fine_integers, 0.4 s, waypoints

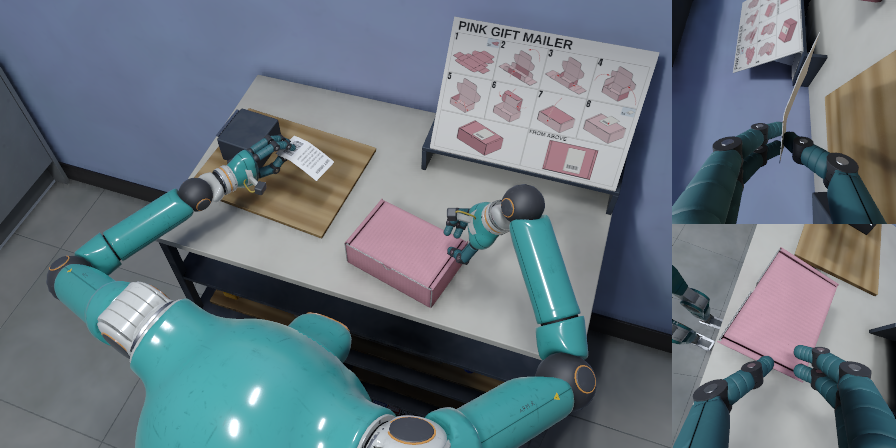R 515 -79 989, 4 52 -85, 88 39 27, 21, tips 0 -20 145, 12 19 146, -12 18 147. L 553 352 1011, 93 -37 -9, -9 3 -100, 0, tips 0 6 145, 12 -7 146, -12 -7 146. Base. Camera -239 -370 2129, 47 37 -80, 52 -85 -8
51460,-7894,98890,-14553,-24024,-7004,2072,0,-1953,14531,1151,1859,14649,-1151,1799,14656,55260,35170,101133,-10691,15596,-14267,0,0,610,14455,1152,-662,14638,-1151,-689,14603,0,0,0

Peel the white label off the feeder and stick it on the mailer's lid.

51491,-7919,98974,-14555,-24033,-7019,2070,0,-1919,14581,1151,1897,14678,-1152,1836,14685,52499,19486,100553,-10313,15918,-14585,0,0,-226,13984,1152,72,14281,-1152,85,14290,-1,15,4
